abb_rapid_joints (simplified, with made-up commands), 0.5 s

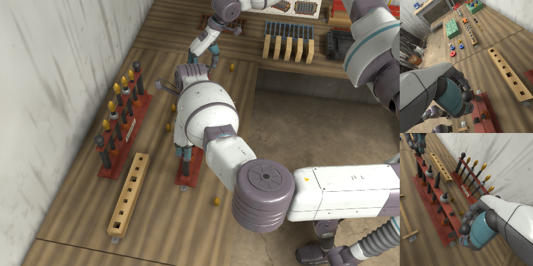R joints 64 102 -49 117 89 -49 9, 536 -554 208, -16 -4 -99, 97 19 -16, 33, tips 21 31 153, 34 85 155, 9 85 154. L joints 121 3 -98 86 88 -103 163, 667 -184 208, -4 -26 -97, -17 -95 26, 34, tips 22 -30 153, 33 -85 155, 9 -85 155. Torso joints 452. Camera 724 554 1172, -9 -63 -77, -99 15 0
T_ROB_R: MoveAbsJ [63.5,102.0,-48.7,116.5,89.2,-49.3,8.8], v10, fine, tool0;
T_ROB_R: g_MoveTo 33.1;
T_ROB_R: Set_thumb [21.4,31.5,152.9];
T_ROB_R: Set_index [34.0,85.1,154.5];
T_ROB_R: Set_middle [8.9,84.8,154.2];
T_ROB_L: MoveAbsJ [120.7,2.5,-98.4,86.4,88.5,-103.0,162.6], v10, fine, tool0;
T_ROB_L: g_MoveTo 34.2;
T_ROB_L: Set_thumb [21.6,-30.5,153.1];
T_ROB_L: Set_index [33.4,-85.1,154.7];
T_ROB_L: Set_middle [8.9,-85.1,154.9];
Set_torso [452.5];

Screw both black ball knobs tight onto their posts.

T_ROB_R: MoveAbsJ [65.2,91.9,-43.1,106.2,106.9,-70.8,-49.5], v100, fine, tool0;
T_ROB_R: g_MoveTo 34.6;
T_ROB_R: Set_thumb [21.5,31.2,152.9];
T_ROB_R: Set_index [34.0,85.0,154.5];
T_ROB_R: Set_middle [8.9,85.8,154.2];
T_ROB_L: MoveAbsJ [120.5,2.5,-98.2,86.1,88.8,-103.4,162.8], v10, fine, tool0;
T_ROB_L: g_MoveTo 33.8;
T_ROB_L: Set_thumb [21.8,-30.4,153.0];
T_ROB_L: Set_index [33.4,-84.9,154.7];
T_ROB_L: Set_middle [8.9,-85.0,154.9];
